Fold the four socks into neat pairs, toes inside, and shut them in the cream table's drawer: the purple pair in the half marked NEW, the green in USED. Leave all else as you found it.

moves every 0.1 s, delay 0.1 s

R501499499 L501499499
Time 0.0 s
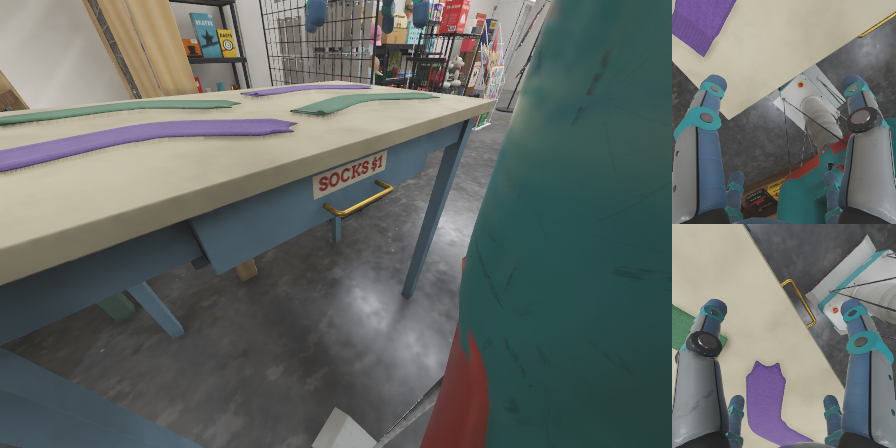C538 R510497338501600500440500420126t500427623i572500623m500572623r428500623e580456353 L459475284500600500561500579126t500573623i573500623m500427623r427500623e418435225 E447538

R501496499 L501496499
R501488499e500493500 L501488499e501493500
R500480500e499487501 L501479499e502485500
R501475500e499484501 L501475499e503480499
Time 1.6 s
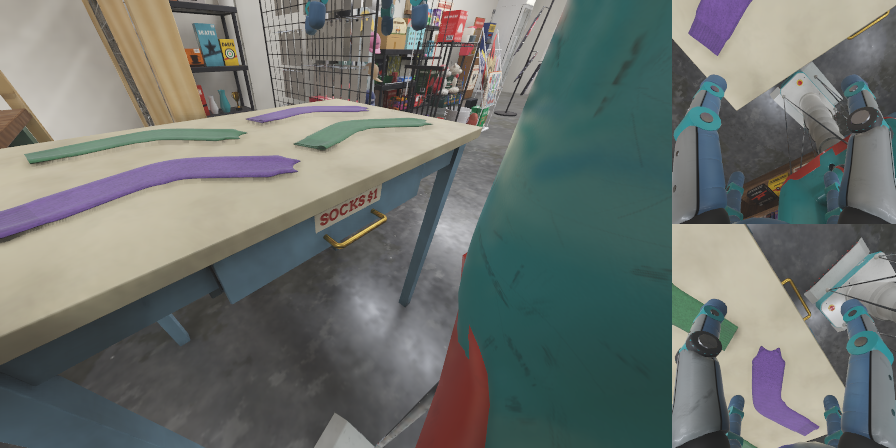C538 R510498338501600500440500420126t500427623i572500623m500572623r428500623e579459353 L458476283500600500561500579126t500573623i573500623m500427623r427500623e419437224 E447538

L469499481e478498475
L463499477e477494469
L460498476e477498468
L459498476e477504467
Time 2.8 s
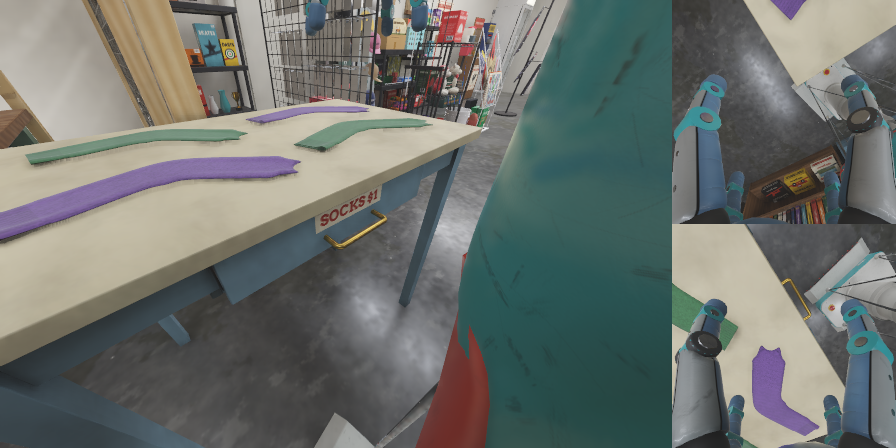C538 R510498338501600500440500420126t500427623i572500623m500572623r428500623e579459353 L413476258500600500561500579126t500573623i573500623m500427623r427500623e397438188 E447538

hold
L501498500
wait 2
L501498500
L501497499
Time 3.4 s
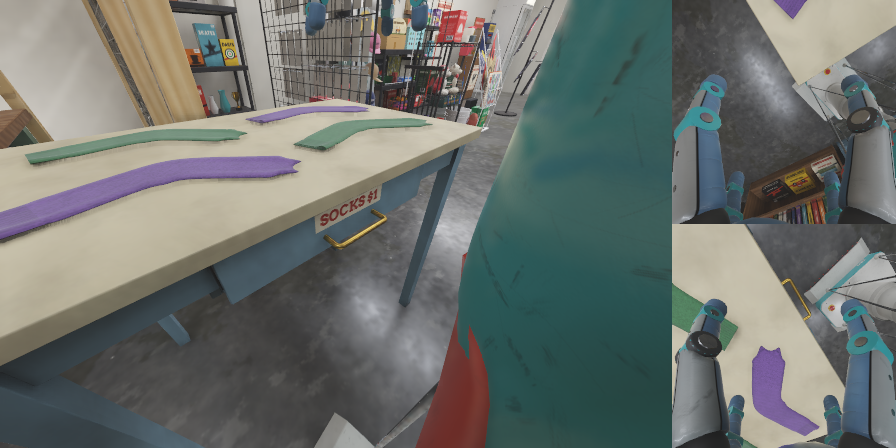C538 R510498338501600500440500420126t500427623i572500623m500572623r428500623e579459353 L413476258500600500561500579126t500573623i573500623m500427623r427500623e397438188 E447538

hold
L501498499
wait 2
E508500
E530498
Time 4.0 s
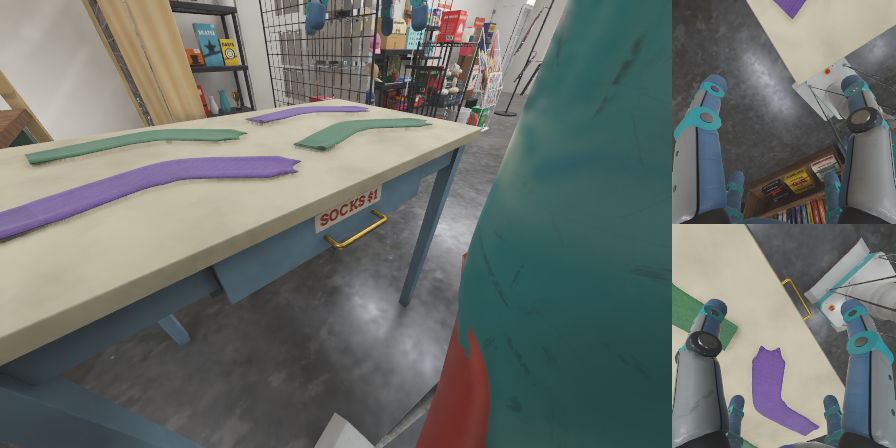C538 R510498338501600500440500420126t500427623i572500623m500572623r428500623e579459353 L413476258500600500561500579126t500573623i573500623m500427623r427500623e397438188 E447538

E562496
E594494
E619492
E631491
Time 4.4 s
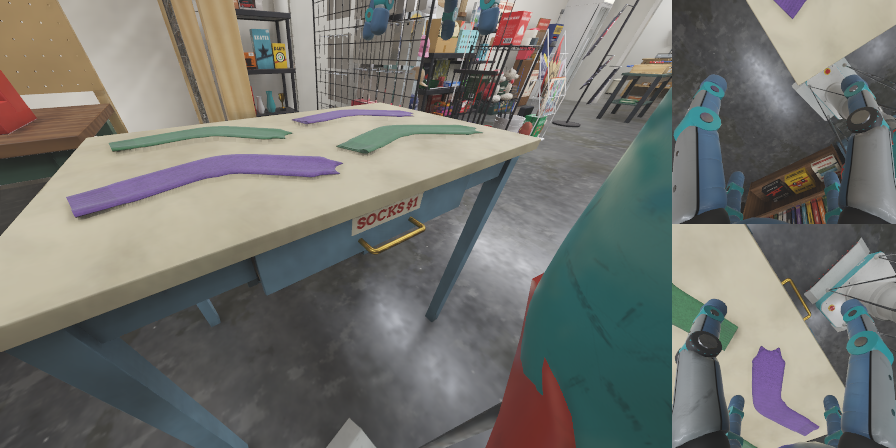C537 R540498332501600500420500440126t500427623i572500623m500572623r428500623e610459327 L424476281500600500580500559126t500573623i573500623m500427623r427500623e390438219 E463537

E628492
E610493
E579495
E545497
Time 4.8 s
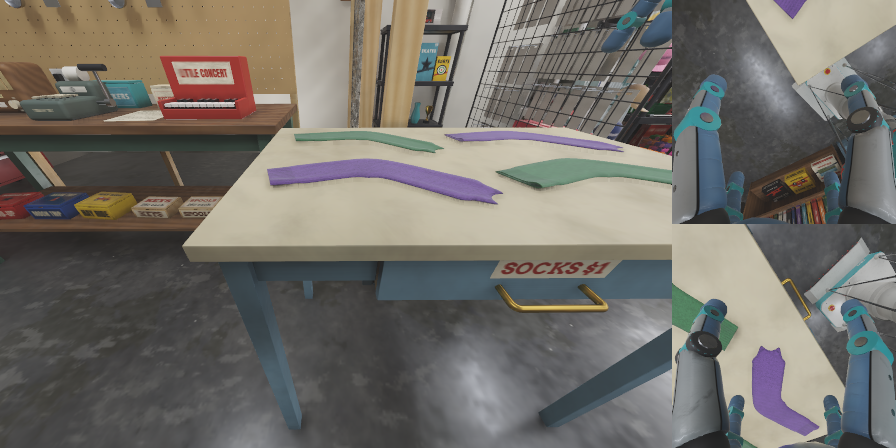C535 R583499303500600499401500484126t500427623i572500623m500572623r428500623e643460266 L457477312500600500599500515126t500573623i573500623m500427623r427500623e398439273 E491535

hold
hold
hold
hold
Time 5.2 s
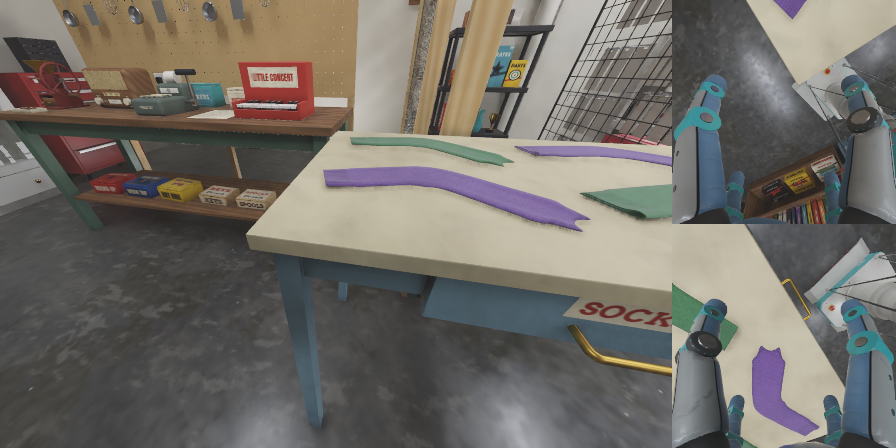C535 R593499290500600499400500499126t500427623i572500623m500572623r428500623e647460244 L470477318500600500600500500126t500573623i573500623m500427623r427500623e406439289 E500534

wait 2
Li501500500r499500500
Li506500497r494500497
Li512500494r488500494
Li515500492r485500492
Li515500491r485500491
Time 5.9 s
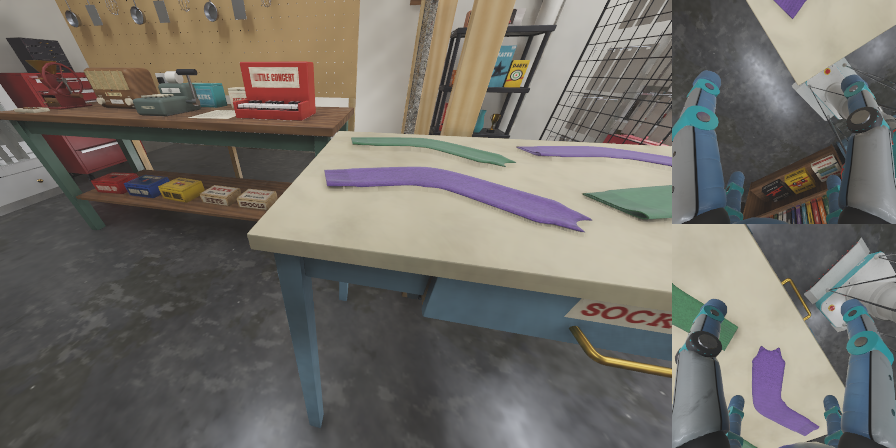C535 R593499290500600499400500500126t500427623i572500623m500572623r428500623e647460244 L471477318500600500600500499126t500573623i580500620m500427623r420500620e406439289 E500534

Li511500492r489500492
hold
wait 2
Ri501500500r499500500
Ri506500497r494500497
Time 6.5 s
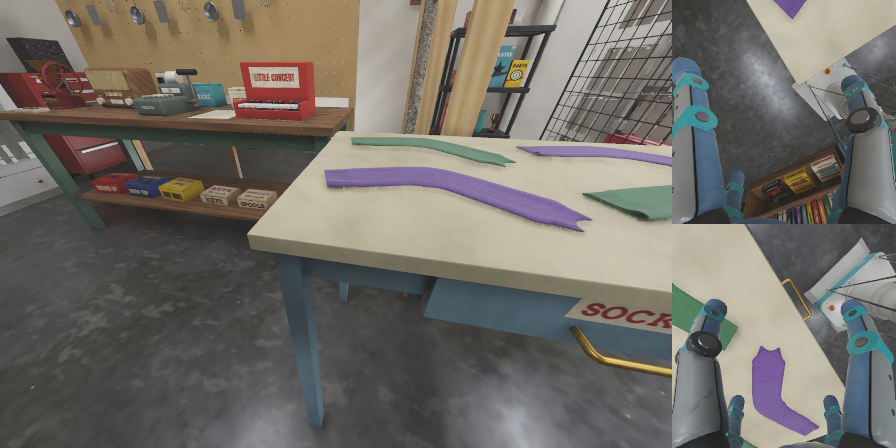C535 R593499290500600499400500500126t500427623i573500623m500572623r427500623e647460244 L471477318500600500600500499126t500573623i590500613m500427623r410500613e406439289 E500534

Ri512500494r488500494
Ri515500491r485500491
Ri515500491r485500491
Ri513500491r487500491
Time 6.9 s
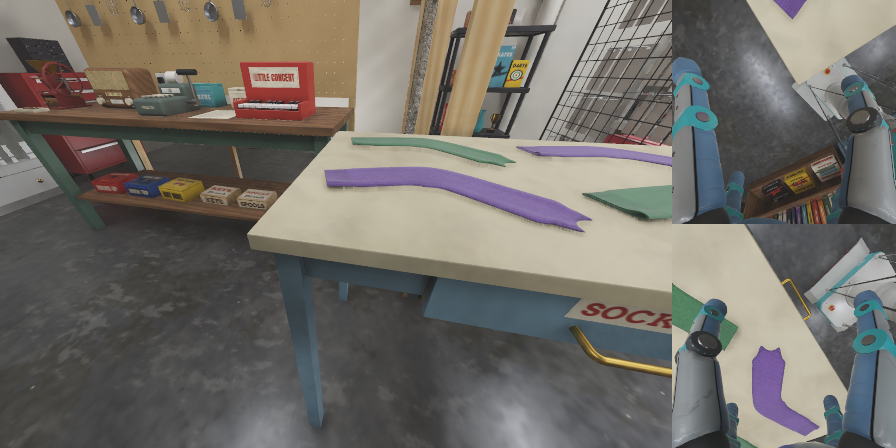C535 R593499290500600499400500500126t500427623i584500617m500572623r416500617e647460244 L471477318500600500600500499126t500573623i590500614m500427623r410500614e406439289 E500534

Ri510500492r490500492
Ri506500495r494500495
hold
B499500498
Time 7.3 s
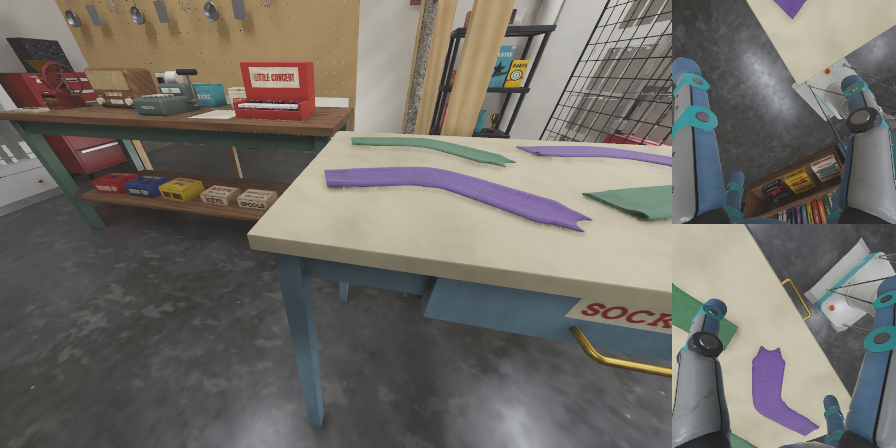C535 R593499290500600499400500500126t500427623i596500609m500572623r404500609e647460244 L471477318500600500600500499126t500573623i590500614m500427623r410500614e406439289 E500534

B496500491
B490500479
R501498497 L501498497 B484500466
B480499454
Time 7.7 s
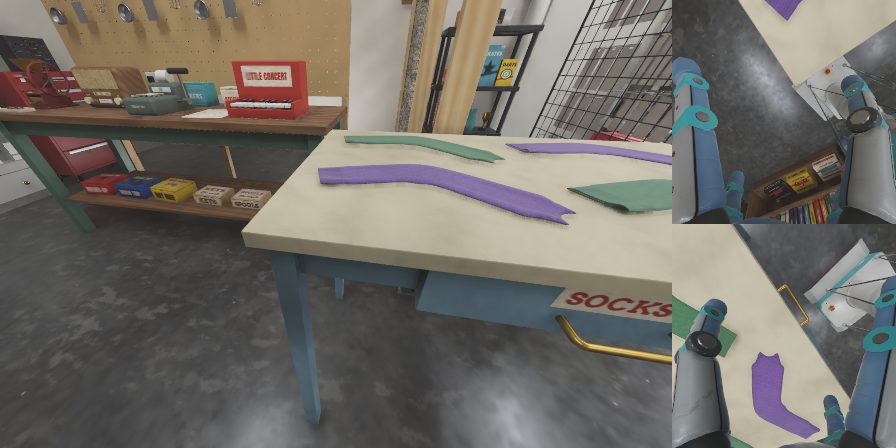C535 R594499289500600499400500500126t500427623i597500608m500572623r403500608e647460243 L471477318500600500600500499126t500573623i590500614m500427623r410500614e406439289 E500534

L501498499 B475498443
B471498431
R501499498 L501499499 B468497419
B465497408
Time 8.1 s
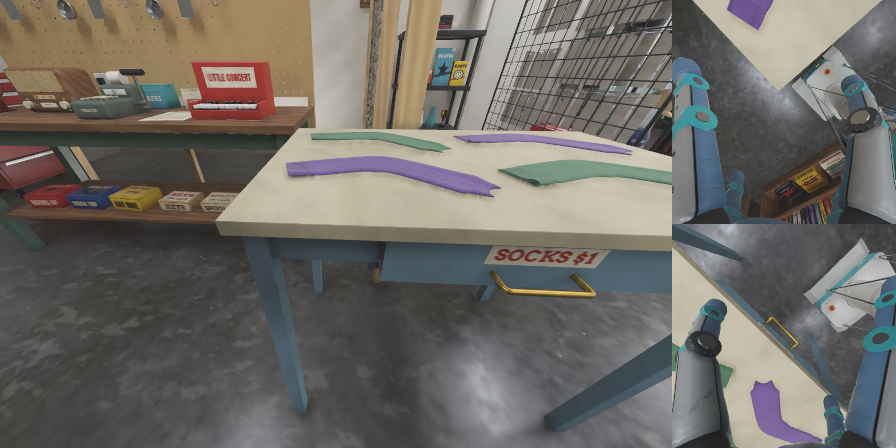C535 R594499289500600499400500500126t500427623i597500608m500572623r403500608e647460248 L471477318500600500600500499126t500573623i590500614m500427623r410500614e405439289 E500534

B465495401
B465494397
R500499500 B466493398
L500499500 B467491402
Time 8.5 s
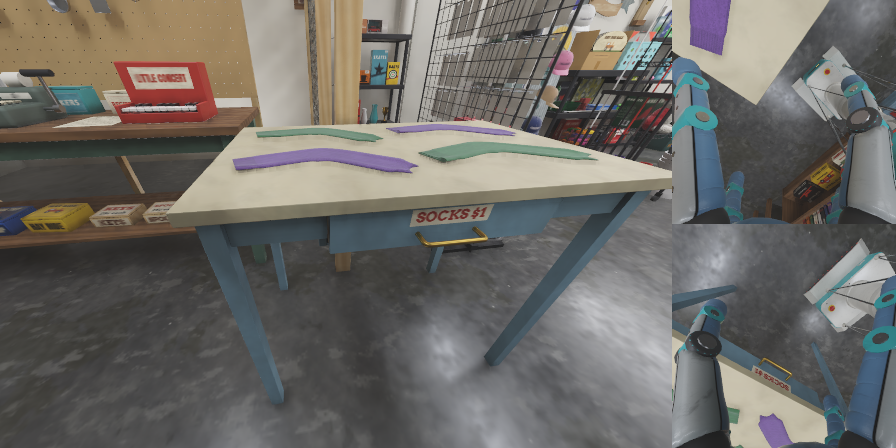C535 R594499289500600499400500500126t500427623i597500608m500572623r403500608e646460249 L471477318500600500600500499126t500573623i590500614m500427623r410500614e404439289 E500534

B470489408
B474487415
B479486422
B485485434
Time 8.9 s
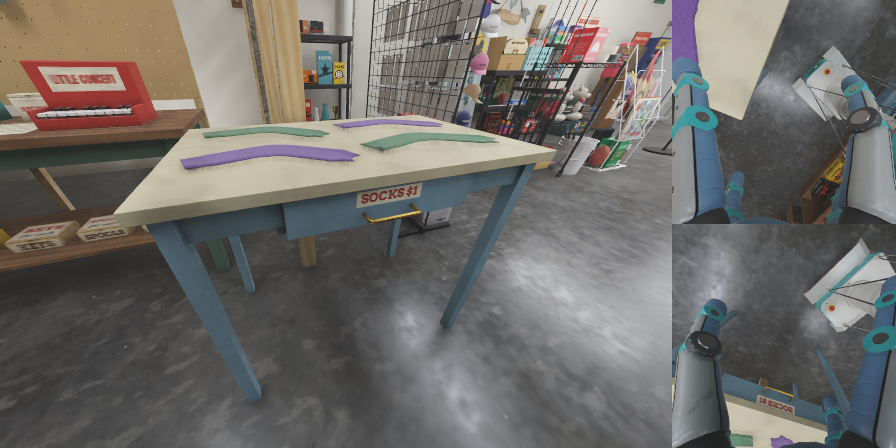C534 R594499289500600499400500500126t500427623i597500608m500572623r404500608e647460243 L471477318500600500600500499126t500573623i590500614m500427623r410500614e406439290 E500534

L499499500 B491483446
R500499502 B498482459
B507481469
R500499502 B517480478
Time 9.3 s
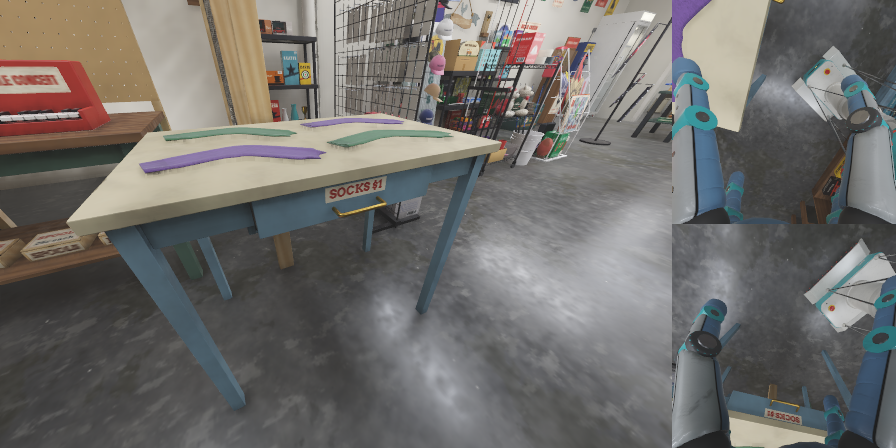C534 R594499289500600500400500500126t500427623i597500608m500572623r404500608e647460243 L471477318500600500600500499126t500573623i590500614m500427623r410500614e406439290 E500534

R500500502 L500500502 B528480484
L498500502 B538480479
B547480467
B554479457
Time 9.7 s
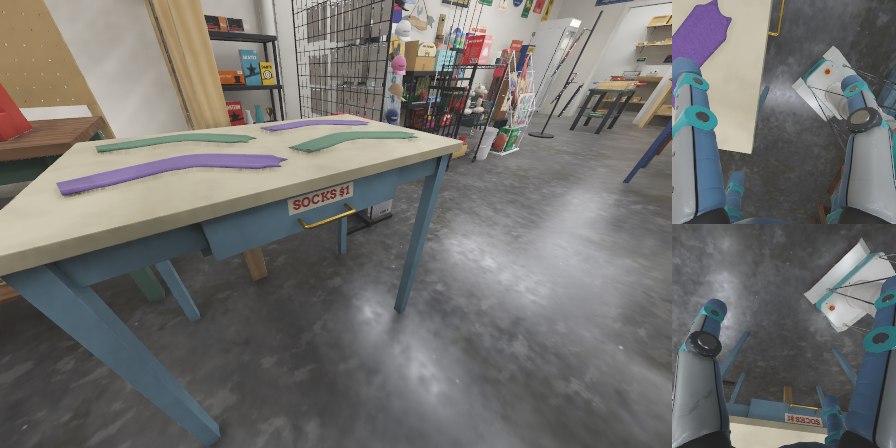C534 R594499289500600500400500500126t500427623i597500608m500572623r404500608e647460243 L471477318500600500600500499126t500573623i590500614m500427623r410500614e406439290 E500534

B560478450
L501499501 B563477447
B563476446
B561475449
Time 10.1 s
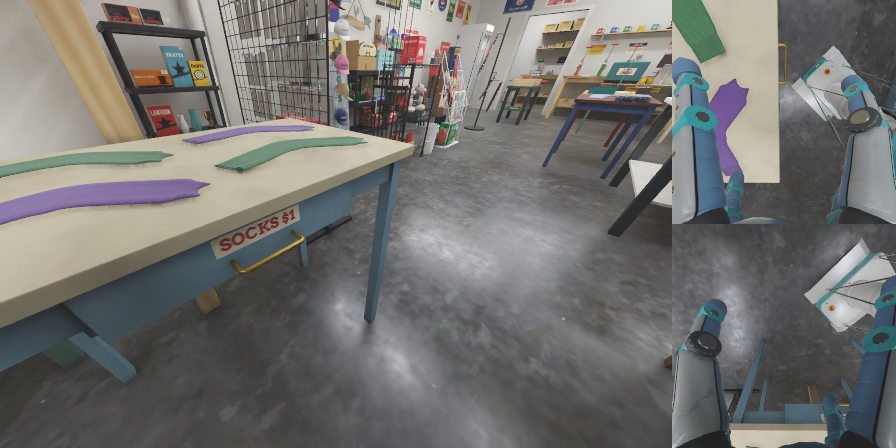C535 R594499289500600499400500500126t500427623i597500608m500572623r404500608e647460244 L471477318500600500600500499126t500573623i590500614m500427623r410500614e404439283 E500534

B557474456
B550472465
B541472476
B531470489
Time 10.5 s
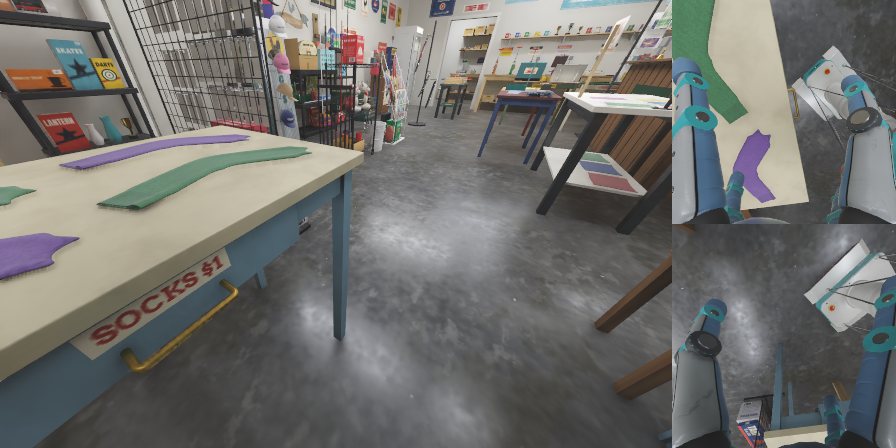C535 R594499289500600499400500500126t500427623i597500608m500572623r404500608e647460243 L471477318500600500600500499126t500573623i590500614m500427623r410500614e405439285 E500534

B519469502
L499498496
R499498497
hold
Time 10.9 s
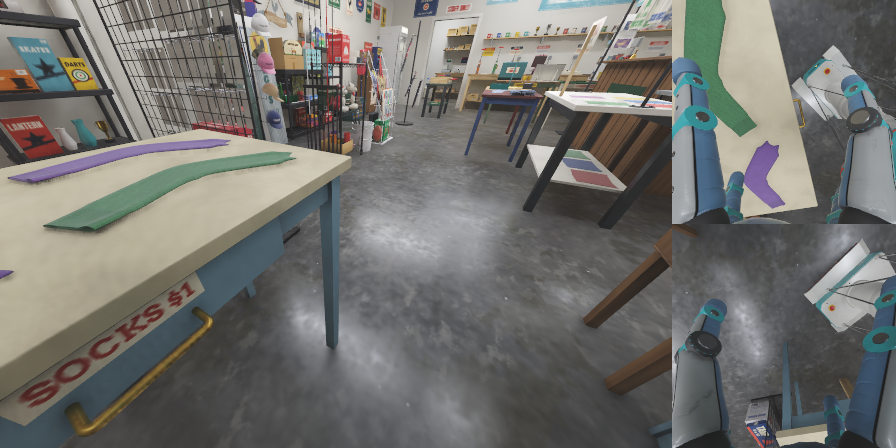C535 R594499289500600499400500500126t500427623i596500608m500572623r404500608e647460241 L471477318500600500600500499126t500573623i590500614m500427623r410500614e407439291 E500534

hold
hold
R500498499
hold
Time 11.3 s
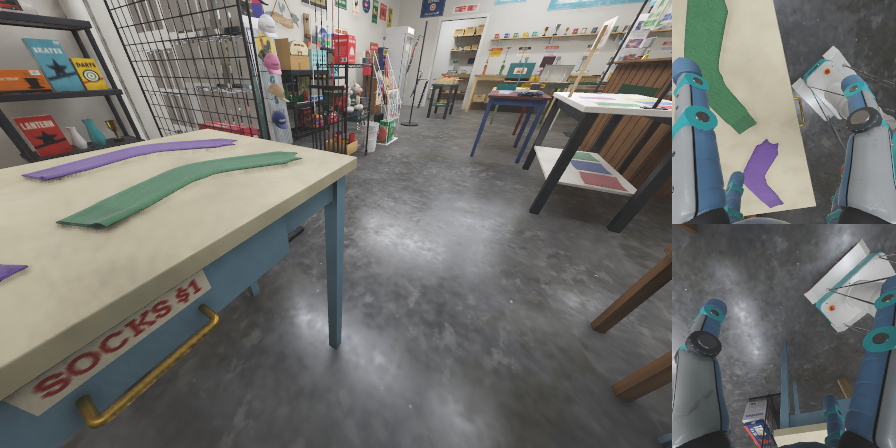C535 R594499290500600499400500500126t500427623i596500608m500572623r404500608e647460243 L471477318500600500600500499126t500573623i590500614m500427623r410500614e406439289 E500534

hold
hold
hold
R493503512500495500500t500505500m500495500 L500506506500505500500t500495500i506500495m500505500r494500495 B500500500
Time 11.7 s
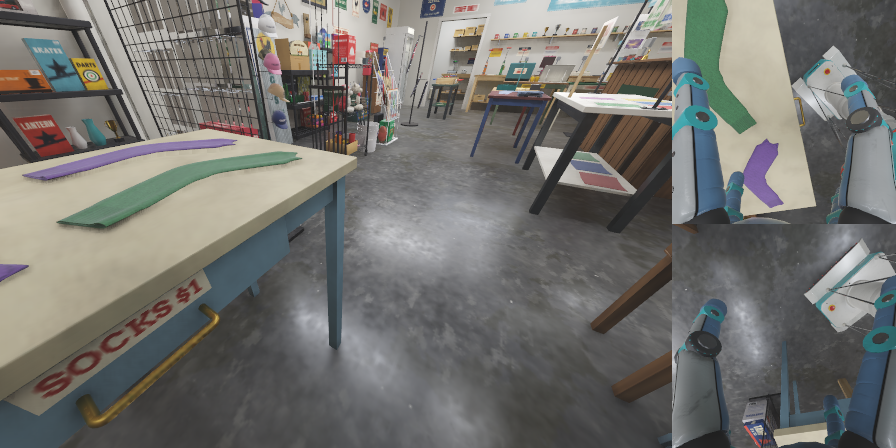C535 R594499290500600499400500500126t500427623i596500608m500572623r404500608e647460243 L471477318500600500600500499126t500573623i590500614m500427623r410500614e406439289 E500534

R486508526500490500500t500512500m500488500e491518535 L501515515500510500500t500488500m500512500
R480513538500486500500t500512500e485517542 L502523525500513500500t500488500m500512500
R480513540500484500500t500510499m500490499e481512542 L503525526500516500500t500490500m500511500
R479513541501483500500t500507500m500490500e478510541 L504525524501518500500t500493500m500511500
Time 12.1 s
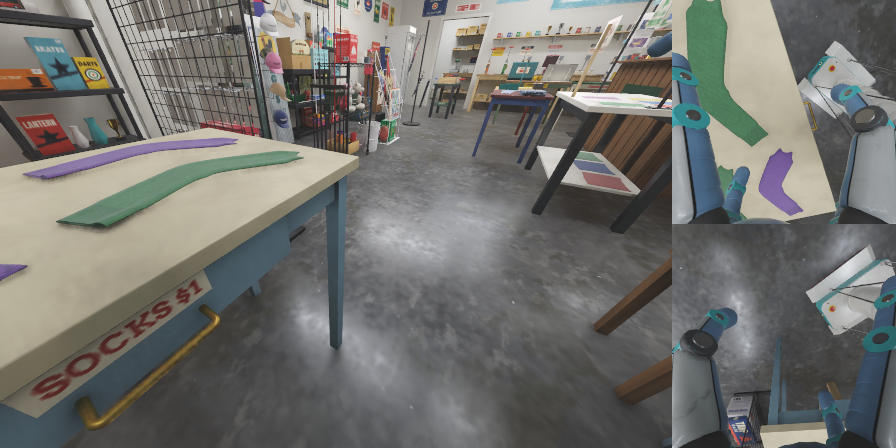C535 R587503302500600499401500483109t500439623i596500608m500561624r404500608e643466256 L472485326500600500599500484109t500561623i595500609m500439623r405500609e408443291 E500534

R477514544501483500500t500505500m500489500e475506539 L503526526501517500500t500495500m500511500
R476515546501482500500t500505500m500488500e473509537 L502528528500517500500t500495500m500511500
R477514546501482500500t500506500m500489500e470510535 L502527527500517500500t500494500m500511500
R476514544501483500500t500507500m500489500e468512533 L501526525501517500500t500493500m500511500
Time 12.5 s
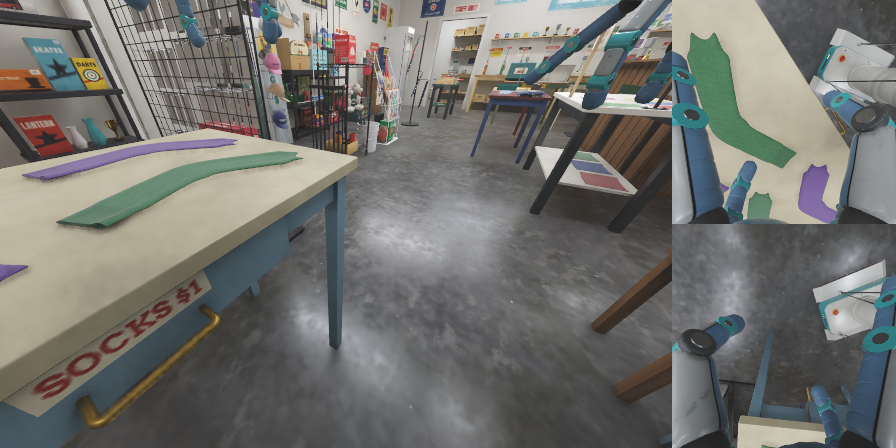C535 R577510322500600499410500457090t500446623i596500608m500549623r404500608e632470273 L473497338499600499591500458090t500554624i596500609m500451623r404500609e413451296 E500534

R475514544501482500500t500508500m500488500 L501525525501517499500t500492500m500512500
R475515546501482500500t500508500m500488500 L500529526500517500500t500492500m500512500
R476513546501482501500t500508500m500488500 L502526528501517500500t500492500m500512500
R476514544501482501500t500507500m500488500 L502526526501517500500t500493500m500513500
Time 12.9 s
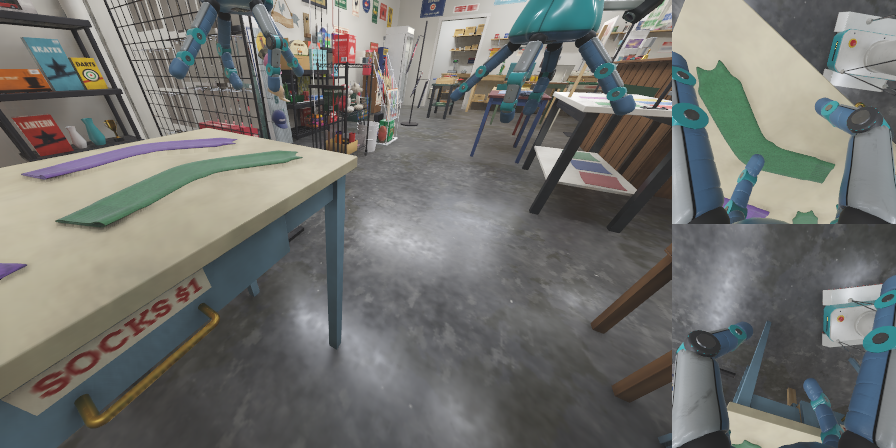C535 R566517342501600499424500434068t500455623i596500608m500536623r404500608e616474288 L473509350500600500577500436068t500545624i596500609m500463624r404500609e420459299 E500534

R477514544501483500500t500511500m500487500 L502525526501516500500t500488500m500513500
R479513541501484500500t500512500m500489500 L502524525500516500500t500488500m500511500
R481511537501486501500t500512500m500494500 L502521522500514499500t500487499m500506499
R484509531501488501500t500513500m500496500 L502517518501512499500t500487499m500504499
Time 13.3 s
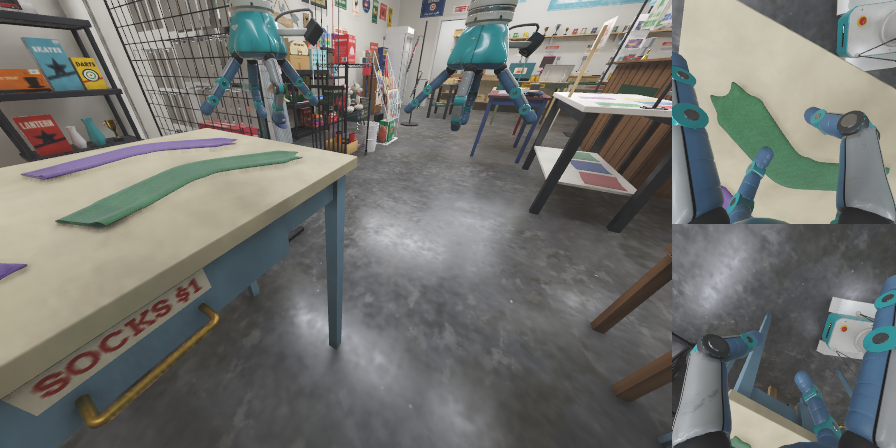C535 R556523361500600499444499417043t500467623i596500608m500523624r404500608e595475298 L474521361500600499559499419042t500532624i596500609m500477624r404500609e431466301 E500534

R487507525501490500500t500506499m500493498 L501514514501510500500t500495498m500508497
R492504514501494500500t500502500m500498500 L501508508501506501500t500499500m500501500
R498500504t500503499m500496498 Lt500497500m500503499
Rt500515494i497500502m500481490r503500502 Lt500484494i498500501m500519490r502500501
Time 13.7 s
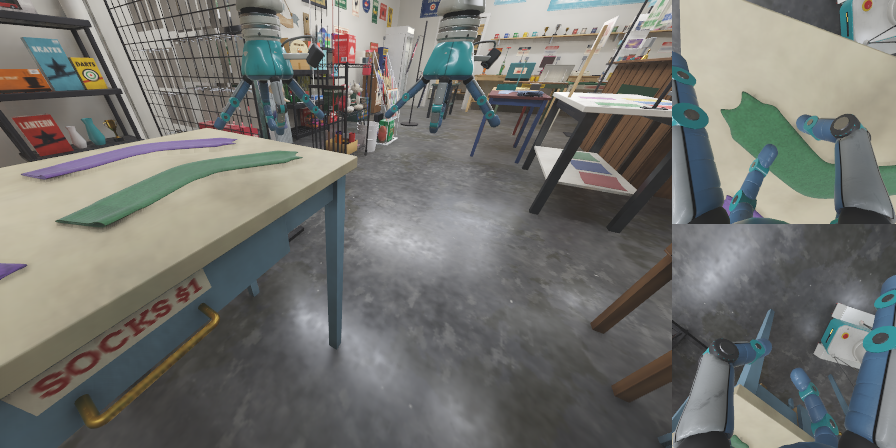C535 R552526370500600499454499411030t500475623i596500608m500519623r404500608e574474301 L475527367500600500549500413030t500525622i596500609m500482622r404500609e443471301 E500534

Rt500505500i499500500m500502500r501500500 Lt500496501i500500499m500498501r500500499
Rt500506497i498500501m500491496r502500501 Lt500495498i499500500m500507497r501500500
Rt500495503i502500499m500511505r498500499 Lt500505503i502500499m500489505r498500499
Ri501500500r499500500 Li501500500r499500500
